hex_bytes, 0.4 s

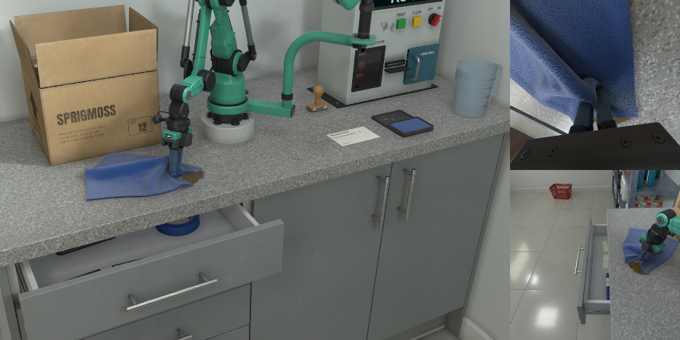R -174 740 1338, -9 98 -18, 43 20 88, 5. Camera 761, 1 49 87, 100 -2 0

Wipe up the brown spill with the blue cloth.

5EF70C81B9127927F8F25
